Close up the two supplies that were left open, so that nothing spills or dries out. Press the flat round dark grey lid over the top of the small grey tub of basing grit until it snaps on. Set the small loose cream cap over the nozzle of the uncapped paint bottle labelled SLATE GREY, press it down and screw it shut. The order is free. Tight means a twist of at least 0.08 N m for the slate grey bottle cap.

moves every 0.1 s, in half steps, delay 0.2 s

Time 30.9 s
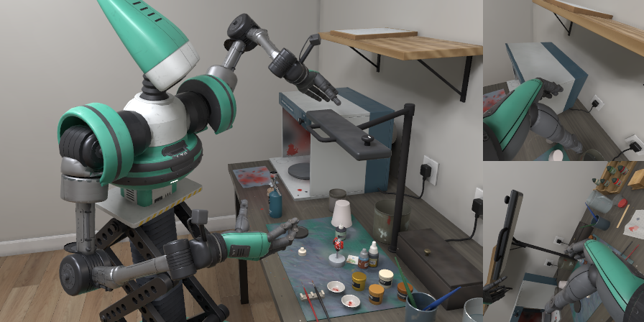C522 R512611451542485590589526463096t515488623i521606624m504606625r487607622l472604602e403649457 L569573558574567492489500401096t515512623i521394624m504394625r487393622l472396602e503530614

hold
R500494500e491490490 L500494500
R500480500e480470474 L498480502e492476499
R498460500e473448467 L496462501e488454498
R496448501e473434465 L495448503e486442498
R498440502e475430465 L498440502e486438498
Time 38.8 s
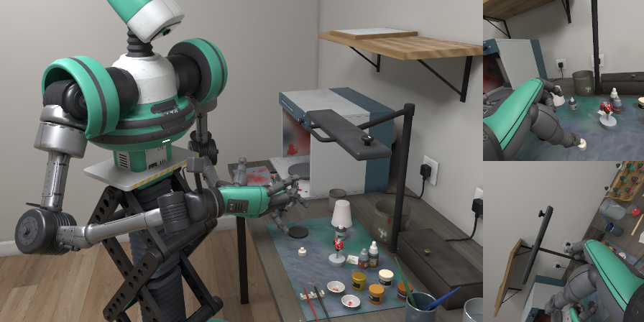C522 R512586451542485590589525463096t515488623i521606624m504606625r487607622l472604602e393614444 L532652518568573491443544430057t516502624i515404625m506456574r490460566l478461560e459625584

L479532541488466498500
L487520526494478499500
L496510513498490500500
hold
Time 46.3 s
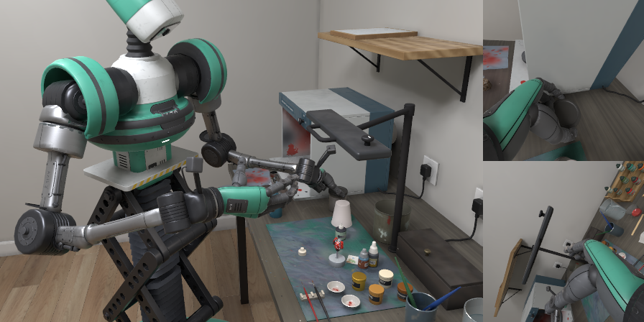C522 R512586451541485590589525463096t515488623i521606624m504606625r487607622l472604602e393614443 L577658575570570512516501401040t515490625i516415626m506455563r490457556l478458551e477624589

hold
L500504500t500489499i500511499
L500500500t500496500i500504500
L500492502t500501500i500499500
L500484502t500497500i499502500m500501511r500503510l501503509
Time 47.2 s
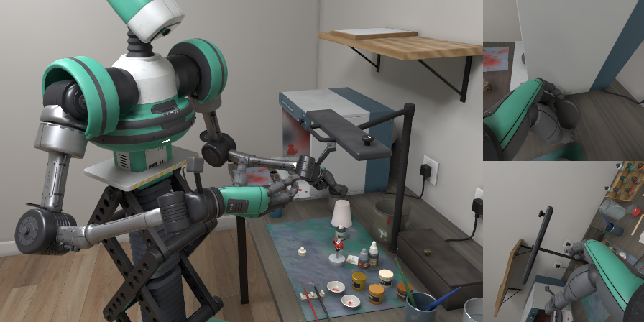C522 R512586451541485590589525463096t515488623i521606624m504606625r487607622l472604602e393614443 L577654575570571511516500401040t515491625i515415626m506457572r490460564l479461558e477624590

Lm500500497r500500497l500500498
Lm500500497r500500497l500500498
Ll500500498
L498502498m500500497r500499497l500499498
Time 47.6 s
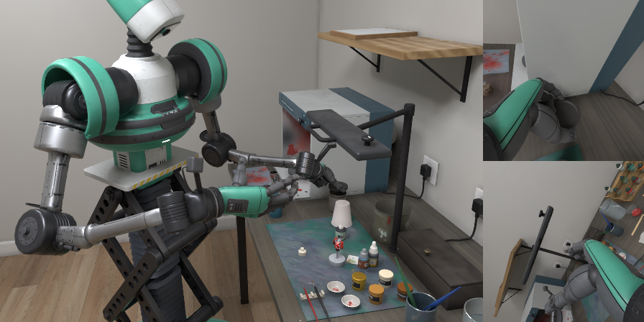C522 R512586451541485590589525463096t515488623i521606624m504606625r487607622l472604602e393614443 L577653575570571511516500401040t515490624i515416625m506456568r490459560l479460555e477624590

L498506498
L497510495
L497514495t500483499m500499498r499499499l500499499
L498516498
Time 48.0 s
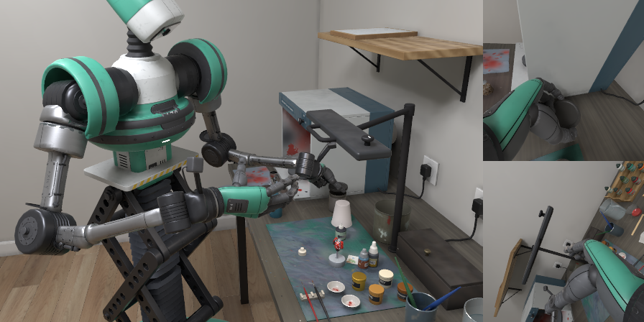C522 R512586451542485590589525463096t515488623i521606624m504606625r487607622l472604602e393614443 L577654575570571511516500401040t515490624i515416625m507456565r490458557l478459552e477624590

L500516500
L500514500
L500510500
L500506500
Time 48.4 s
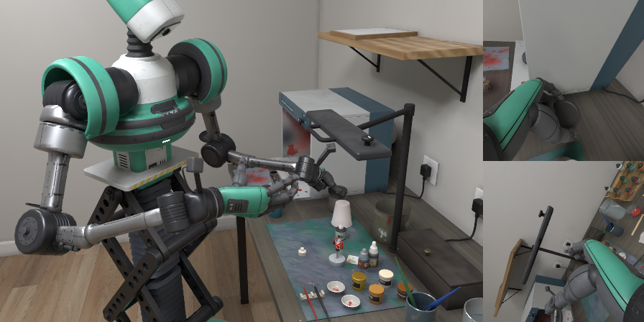C522 R512586451542485590589525463096t515488623i521606624m504606625r487607622l472604602e393614443 L577657574570571511516500401040t515491625i515416625m507455563r490458556l478458552e476624589

hold
hold
L500502500
Lt500486499i501512500
Lt500495500i500504500
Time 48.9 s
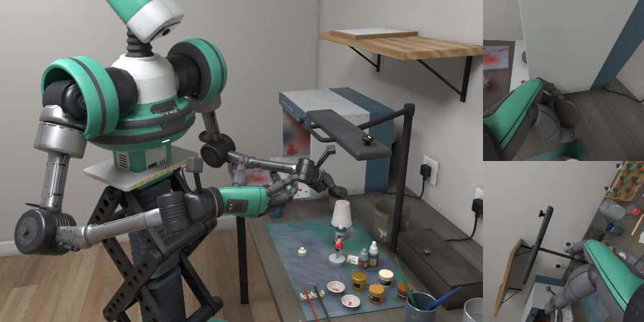C522 R512586451541485590589525463096t515488623i521606624m504606625r487607622l472604602e393614443 L577657574570570512516501401040t515491625i515416625m507455563r490458556l478458552e476624589

L500502500t500501500i500499500
Lt500502500i500499500
Lt500502500i500499500
Lt500502500i500498500
Lt500505500i500494500m500500502r500501501l500501501
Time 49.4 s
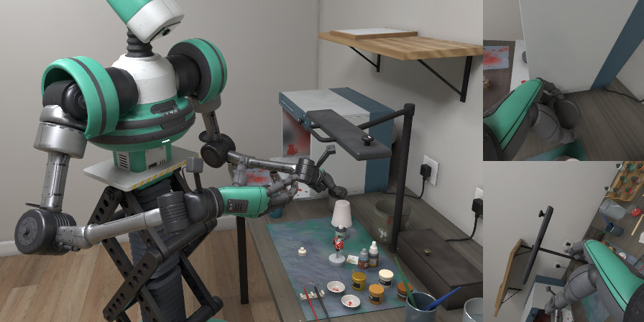C522 R512586451542485590589525463096t515488623i521606624m504606625r487607622l472604602e393614443 L577658574570571512516500401044t515493625i516414625m507455563r490458556l478458552e476624589

Lt500505500m500501506r500503503l501502503
Li499496500r500501506l500501502
Lm500500506r500501505l501501505
L500498500m500500506
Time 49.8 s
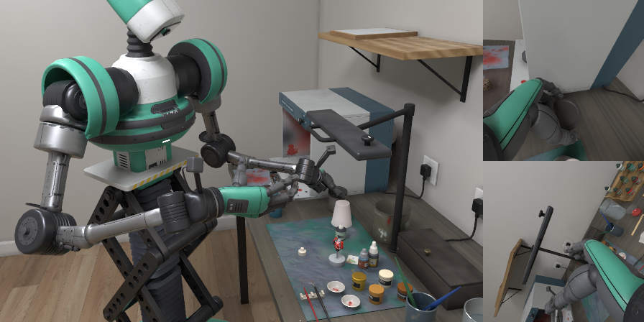C522 R512586451542485590589525463096t515488623i521606624m504606625r487607622l472604602e393614443 L577658574570571511516500401050t515497625i516409625m507456567r490460558l478460553e476624589

L500490502r500500502l500500503
L500480502t500498500i500503500r500500504l500501503e505496509
L500476502t500493500i500508500
L500478502t500489500i500512500m500500501
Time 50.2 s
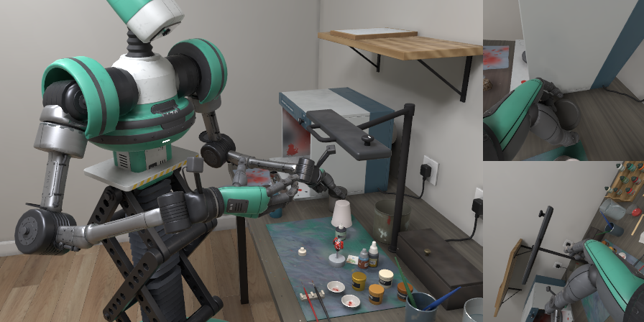C522 R512586451541485590589525463096t515488623i521606624m504606625r487607622l472604602e393614443 L577657575570571511516500401051t515498625i515408625m507456573r490460563l478460557e476624589

L500486502t500489500i500512500
Lt500490500i500512500
Lt500490500i500512500
Lt500491500i500510500
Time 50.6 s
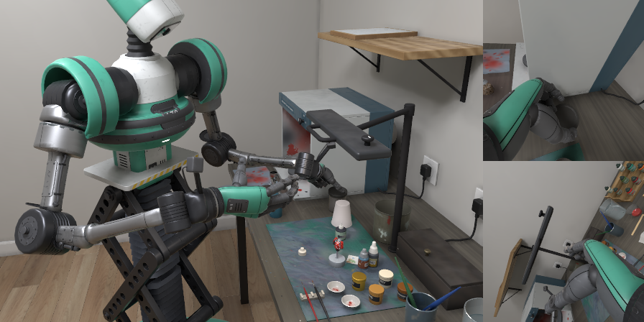C522 R512586451541485590589525463096t515488623i521606624m504606625r487607622l472604602e393614444 L577653575570571511516500401034t515488625i515421625m506456574r490460566l478461559e477623590

Lt500491500i500505500
Lt500500499i500504499
Lt501494498i501509498m500500498r500500499l501499499
Lt500504500i500494500m499500500r501500500l501500500
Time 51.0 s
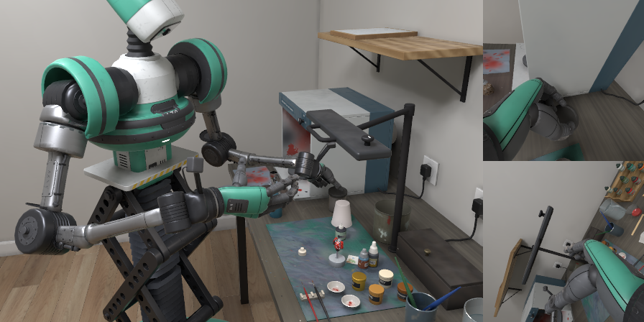C522 R512586451542485590589525463096t515488623i521606624m504606625r487607622l472604602e393614444 L577653575570571511516500401018t515477625i515431625m507456574r490460566l478461559e477623590

Lt500509501i500486501r500500501
Lt500517501i500479501m500500501r500500501
Lt500518500i500481500
hold
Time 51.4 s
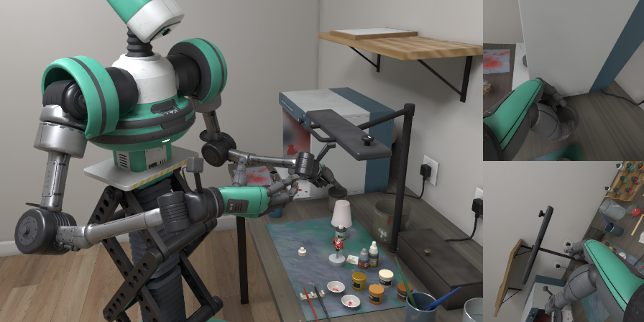C522 R512586451541485590589525463096t515488623i521606624m504606625r487607622l472604602e393614444 L577653575570571511516500401027t515482625i515425626m506456574r490460566l479461559e477623590

hold
Lt500503500
Li500499500
L500504500
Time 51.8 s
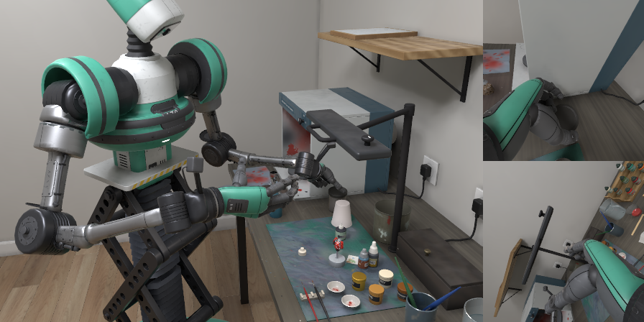C522 R512586451542485590589525463096t515488623i521606624m504606625r487607622l472604602e393614444 L577653575570571511516500401050t515497624i515409625m506456574r490460566l479461560e477623590

L500516498
L500526498
L500528498
L500522500
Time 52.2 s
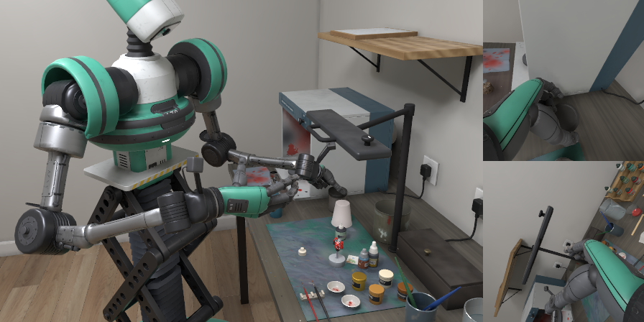C522 R512586451542485590589525463096t515488623i521606624m504606625r487607622l472604602e393614444 L577656575570571511516500401051t515498624i515409625m506456574r490460566l479461560e477624590

L500514502
L499506504
L499502508
L498500512
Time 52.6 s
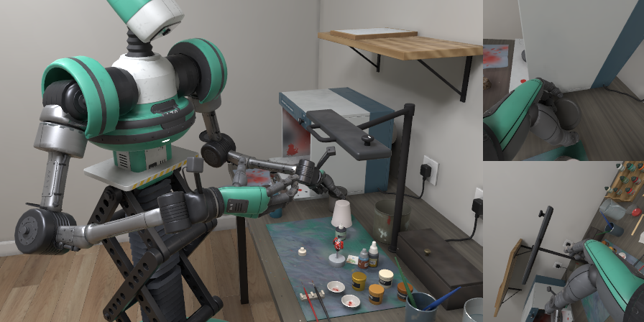C522 R512586451542485590589525463096t515488623i521606624m504606625r487607622l472604602e393614444 L577659575570571511516500401051t515498624i515409625m506456574r490460566l479461560e476624589

L498500512
L499498508
hold
L500500498
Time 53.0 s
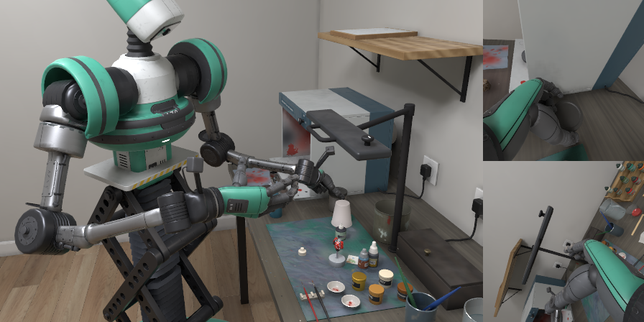C522 R512586451541485590589525463096t515488623i521606624m504606625r487607622l472604602e393614444 L577659577570571511516500401051t515498624i515409625m506456574r490460566l479461560e476623590

L501500492
L502496490
L501488492
L501482496
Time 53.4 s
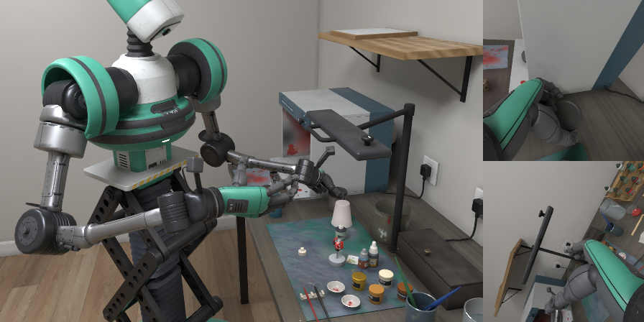C522 R512586451542485590589525463096t515488623i521606624m504606625r487607622l472604602e393614444 L577659576570571511516500401051t515498624i515409625m506456574r490460566l479461560e476624590

L500478498
L500480500t500496500i500505500
L500480500t500490500i500511500e505498509
L500484500t500489500i500512500
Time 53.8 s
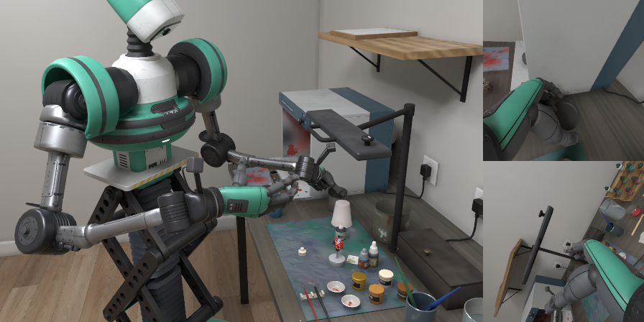C522 R512586451541485590589525463096t515488623i521606624m504606625r487607622l472604602e393614444 L577655575570571511516500401050t515497624i515410625m506456574r490460566l479461560e476624589

Lt500489500i500512500
Lt500490500i500512500
Lt500491500i500511500
Lt500491500i500505500
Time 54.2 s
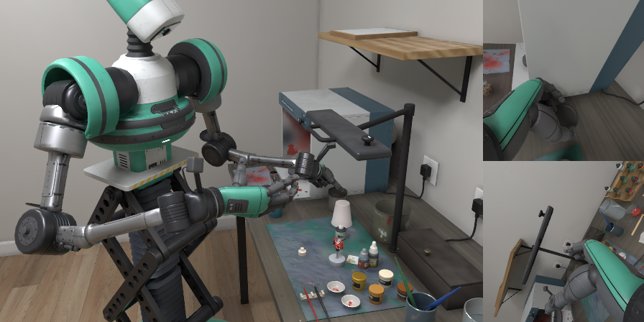C522 R512586451542485590589525463096t515488623i521606624m504606625r487607622l472604602e393614444 L577653575570571511516500401029t515485625i515425625m506456574r490460566l479461560e477623590

Lt500499500
Lt500497499i500506499m500500499r500500499
Lt500499500i499502500m499500500
Li500501500
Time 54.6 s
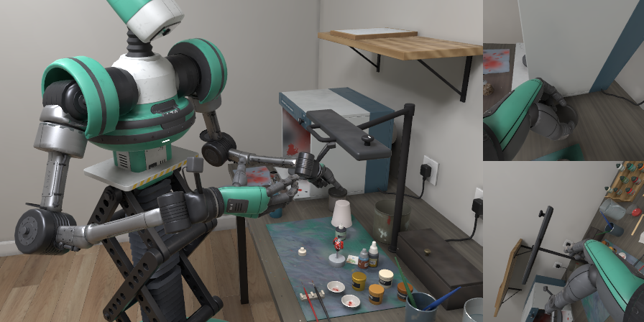C522 R512586451541485590589525463096t515488623i521606624m504606625r487607622l472604602e393614444 L577653575570571511516500401020t515478624i515431625m506456574r490460566l479461560e477623590

Lt500501500i500499500m500500501
L500502502t500499500
L499508506t501494499i501506499m500500499l500499499
L499510506t501487497i501512497m500500497r500500497l500500498
L500510502t500500501i499499500m500500499r500500499l500500499
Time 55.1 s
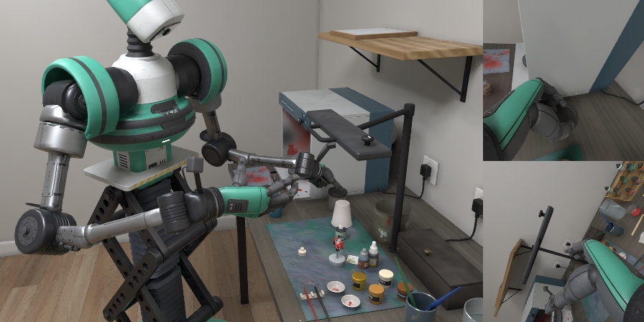C522 R512586451542485590589525463096t515488623i521606624m504606625r487607622l472604602e393614444 L577654575570571511516500401018t515477624i515433625m506456574r490460566l479461559e477623591

L500512500t500502501i499495501m500500501r500500501l500500501
L498516500
L494518499
L490524500t498502500i499496501
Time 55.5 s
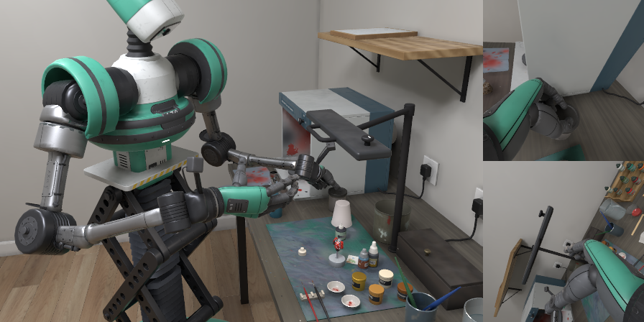C522 R512586451541485590589525463096t515488623i521606624m504606625r487607622l472604602e393614444 L577656576570570512516500401012t516472624i516436625m506456573r490460565l479461559e476623591

L490528500
L490528500i498495501
L492528499t495502500
Lt493502500i497493501
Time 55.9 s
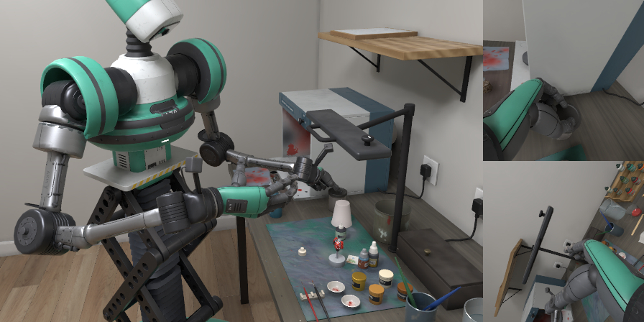C522 R511586451541485590589525463096t515488623i521606624m504606625r487607622l472604602e393614444 L576656576571569512516501401012t519473624i517436625m506456574r490460566l479461559e475623591

L500522500
L504512501t492502500i496492501
L508496501t496499500i498498501
L510478502t497494499i499503500m500500498r500500498l500500498
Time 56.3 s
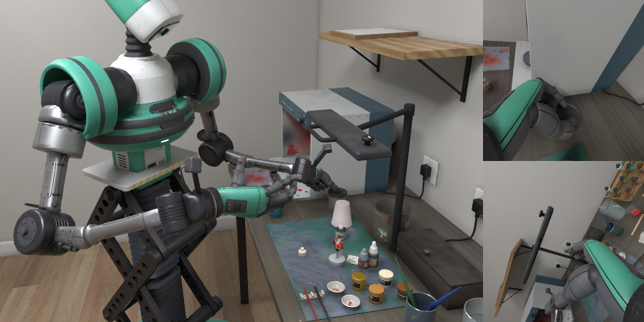C522 R511586451541485590589525463096t515488623i521606624m504606625r487607622l472604602e393614444 L575656576571569512516501401012t519473624i517435624m506456574r490460566l479461559e475624591

L510466502t500491498i501507498m500500497r500500497l501500497
L504464501t500502500i500499500m500500501r500500501l500500501e509496508
L500476500m500500502r500500502l500500502
Lr500500502l500500502
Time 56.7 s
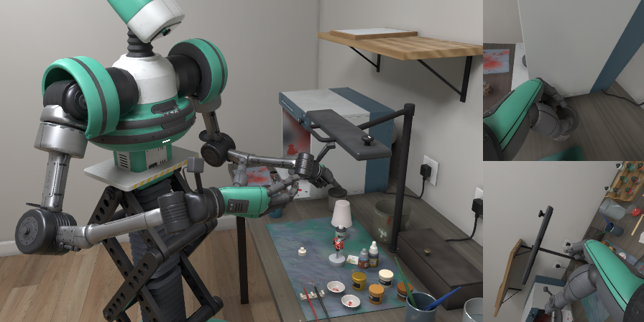C522 R512586451542485590589525463096t515488623i521606624m504606625r487607622l472604602e393614443 L577652576570571511516500401004t516467623i516438624m506456572r490460564l479461557e477623591

L500498500t500503501
hold
Lt500502500i499498500
Lt500507500i499493500
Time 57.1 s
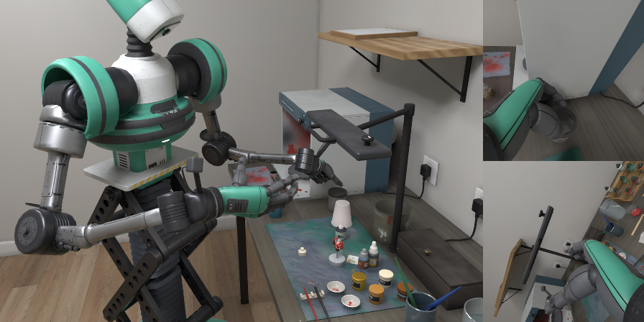C522 R512586451542485590589525463096t515488623i521606624m504606625r487607622l472604602e393614444 L577650576570571511516500401014t515474624i515433625m506456574r490460566l479461560e477623591

L500502500t500513500i500487500
L500504500t500517500i500484500
L500506498t500518500i500482500
L500506498t500515500i500486500
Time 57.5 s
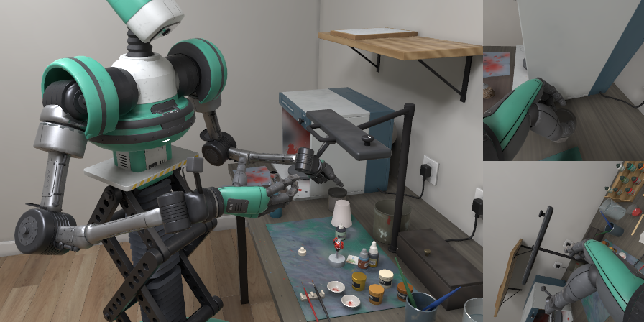C522 R512586451542485590589525463096t515488623i521606624m504606625r487607622l472604602e393614444 L577650576570571511516500401027t515482624i515424625m506456574r490460566l479461560e477623591

hold
L498504500
L498504500
L500506500
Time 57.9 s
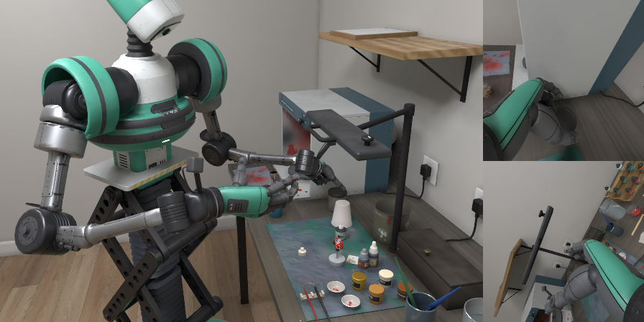C522 R512586451542485590589525463096t515488623i521606624m504606625r487607622l472604602e393614444 L577651576570571511516500401053t515499624i515407625m506456574r490460566l479461560e477623591

L500504500
L500504498
L500504498
L500504500
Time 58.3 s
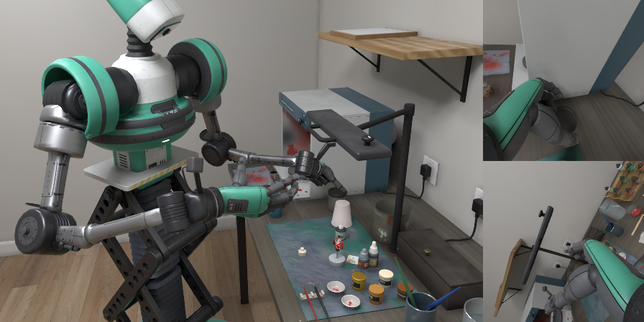C522 R512586451542485590589525463096t515488623i521606624m504606625r487607622l472604602e393614444 L577652576570571511516500401053t515500624i515407625m506456574r490460566l479461560e477623591

L500504500
L500504500
L500504498
L498504500
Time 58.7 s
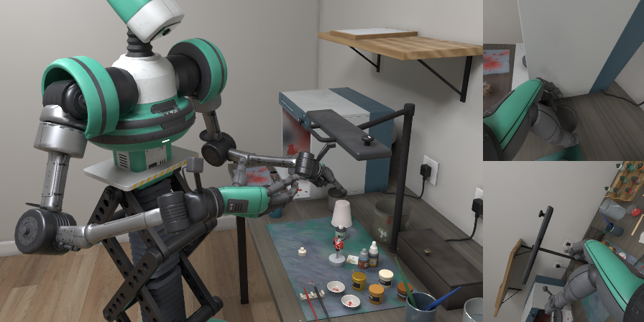C522 R512586451541485590589525463096t515488623i521606624m504606625r487607622l472604602e393614444 L577653575570571511516500401053t515500624i515407625m506456574r490460566l479461560e477623590

L498504500
L500510500
L500516500
L500522500
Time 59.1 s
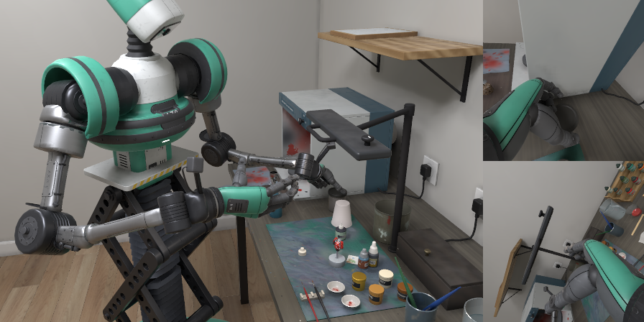C522 R512586451541485590589525463096t515488623i521606624m504606625r487607622l472604602e393614444 L577654575570571511516500401053t515500624i515407625m506456574r490460566l479461560e477623590

L498522500
L500516500
L500506500
hold
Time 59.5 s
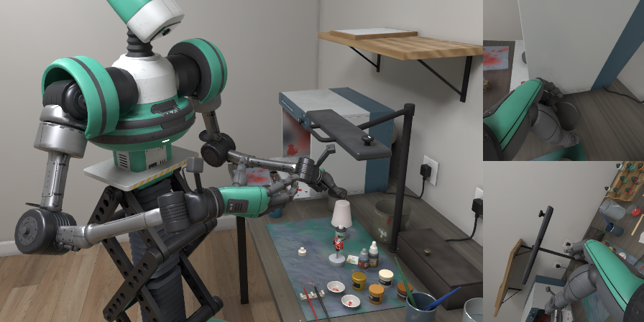C522 R512586451542485590589525463096t515488623i521606624m504606625r487607622l472604602e393614444 L577658575570571511516500401053t515500624i515407625m506456574r490460566l479461560e476624590

Lt500499500i500501500
Lt500495500i500505500
hold
Lt500495500i500505500
Lt500495500i500505500
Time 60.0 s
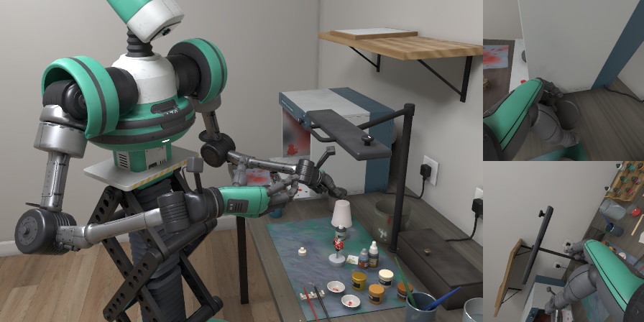C522 R512586451542485590589525463096t515488623i521606624m504606625r487607622l472604602e393614444 L577659575570571511516500401050t515498624i515410625m506456574r490460566l479461560e476624589

Lt500495500i500505500
Lt500496500i500505500
Lt500499500i500502500
Lt500493500i500508500m500500499r500500499l500500499
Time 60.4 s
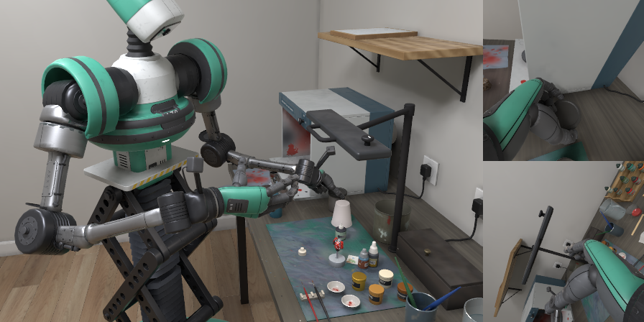C522 R512586451541485590589525463096t515488623i521606624m504606625r487607622l472604602e393614444 L577659575570571511516500401041t515492624i515416625m506456574r490460566l479461559e476624589

Lt501487499i501513499m500500497r500500497l501500497
Lt501483499i501516499
L500498500t501484499m500500497r500500497
L500494500t501483499i502517499m500500497r500500497l501500497
L500490500m500500497
L500488500m500500497r500500497
L500490500i501517498m500500497r500500497l500500498
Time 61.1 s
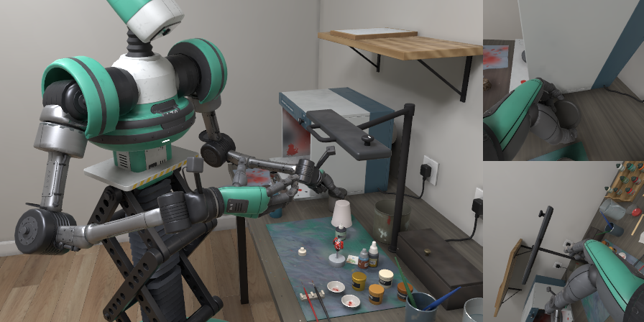C522 R512586451542485590589525463096t515488623i521606624m504606625r487607622l472604602e393614444 L577658575570571511516500401040t515491624i515417625m506456570r490460562l479461556e476624589

hold
Lm500500497r500499497l500499498
hold
hold
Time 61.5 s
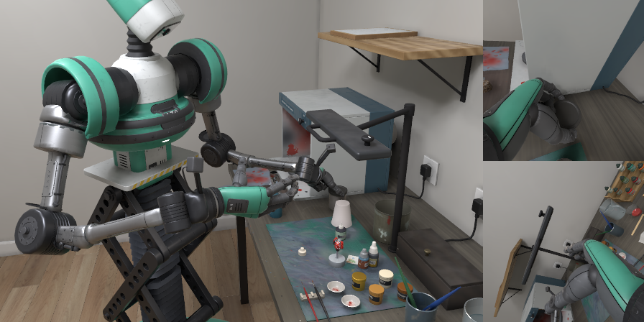C522 R512586451541485590589525463096t515488623i521606624m504606625r487607622l472604602e393614444 L577657575570571511516500401040t514492624i515417625m506456566r490460559l479461553e476624590

L498502500t502482498m500499498r499499499l500499499
L498506500
L500510500
L500508500t502484499i501515499r500499499l500499499
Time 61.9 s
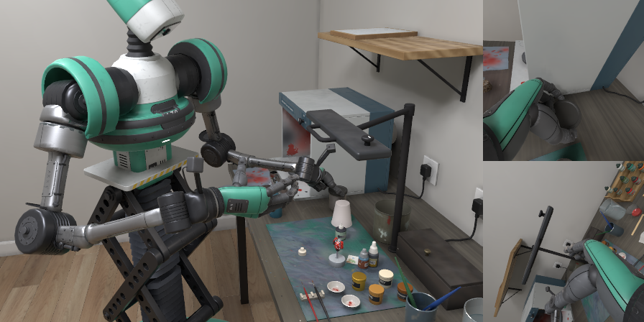C522 R512586451541485590589525463096t515488623i521606624m504606625r487607622l472604602e393614444 L577657575570571511516500401040t515492624i515417625m506456564r490459557l479459552e476624589

L500504500t500493500i500507500
Lt500501500i500499500r500501500l500501500
Lr500501501l500501501
Lt500502500i500498500
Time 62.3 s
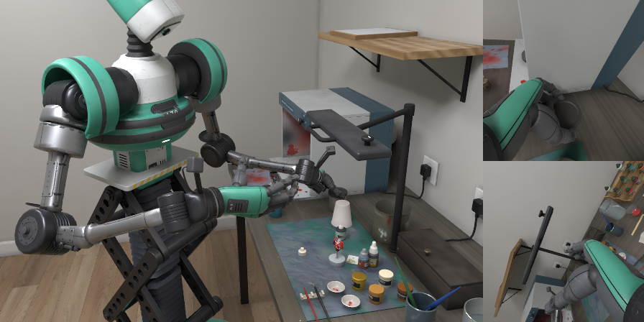C522 R512586451542485590589525463096t515488623i521606624m504606625r487607622l472604602e393614444 L577659575570571511516500401041t515492624i515416626m506455563r490458556l478458551e476624589

Lt500502500i500498500
Lt500504500i500496500
Lt500505500i500495500m500501505r500500503l501501503
Lt500503500m500500506r500501504
Lm500500506r500500507
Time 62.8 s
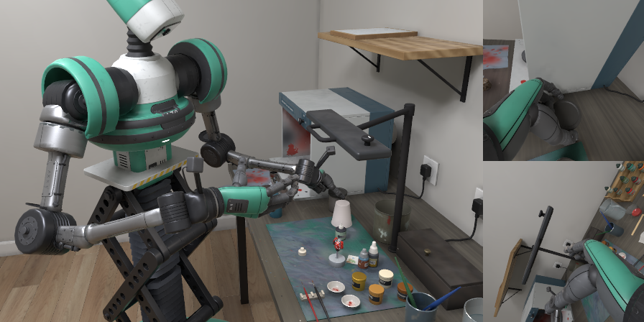C522 R512586451542485590589525463096t515488623i521606624m504606625r487607622l472604602e393614444 L577659575570571511516500401049t515497624i515411626m506456564r490460558l478460552e476624589

Li500499500m500500506r500500505l501502503
L500496500m500501505l501502503
L500488500r500500502
L500474502m500500502r500500502e505498509
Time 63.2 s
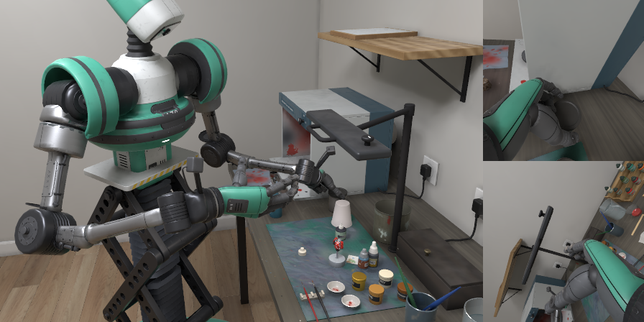C522 R512586451542485590589525463096t515488623i521606624m504606625r487607622l472604602e393614444 L577659575570571511516500401051t515498624i515409626m506456572r490460564l479462557e476624589

L499462504l500499501e506496511
L501462504
L501470504l500499501
L502482502
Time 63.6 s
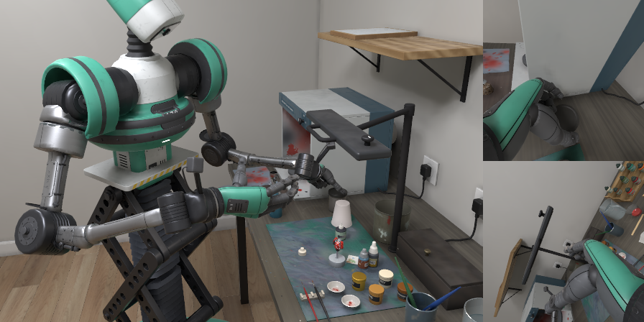C522 R512586451541485590589525463096t515488623i521606624m504606625r487607622l472604602e393613444 L577652576570571511516500401051t515498624i515409626m506456574r490460566l479462558e477623591

L500492500l500500501
hold
hold
hold
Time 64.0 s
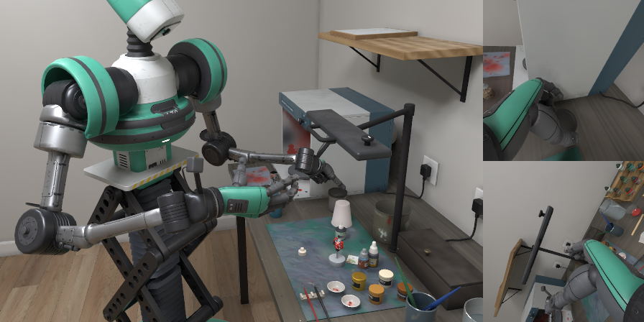C522 R512586451542485590589525463096t515488623i521606624m504606625r487607622l472604602e393614444 L577650576570571511516500401051t515498624i515409626m506456574r490460566l479461559e477623591

Lt500502500i501497500m500500507
Lt500507500i504491500m499496525
Lt500511500i506490500m499472545
Lt500512499i506490499m499448543
Li505494499m500448526
Li503496499m502462507
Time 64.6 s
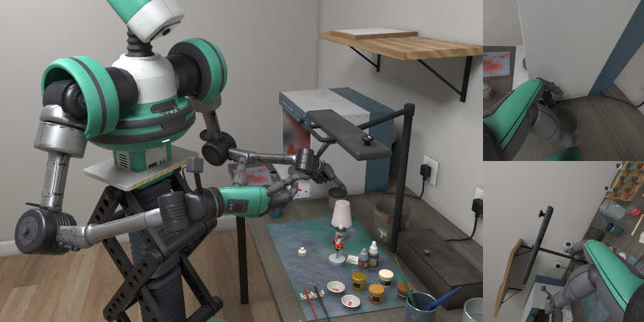C522 R512586451542485590589525463096t515488623i521606624m504606625r487607622l472604602e393614444 L577650576570571511516500401070t515507624i520399626m504444610r490460566l479461559e477623591

Lm501481500
hold
hold
L493498491500502500500t500498501i500502501m500502500
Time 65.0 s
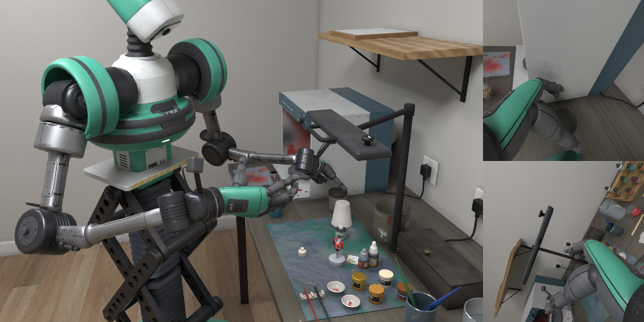C522 R512586451541485590589525463096t515488623i521606624m504606625r487607622l472604602e393613444 L577650576570571511516500401096t515512623i524394624m506395626r490460566l479461559e477623591

L486494477502506498500t500495502i500503501
L471490455505510495500i500504501m500505500
L460486436507514493500t500496501i500506501m500504500
L447484416509518495500t500496500i500505500m500504500
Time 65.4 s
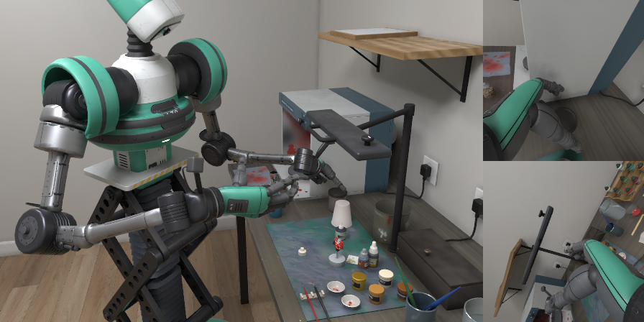C522 R512586451541485590589525463096t515488623i521606624m504606625r487607622l472604602e393613444 L575649573570570510513501401096t515509624i524396625m506396626r490460566l479461559e475623591

L441484405510522500500t500496500i500504500m501504500
L440492400510524512500t500496500i500503500m501504500
L442500399510528524500t500496500i500504500m500504500
L446510400510530538500t500496500i500504500m500504500
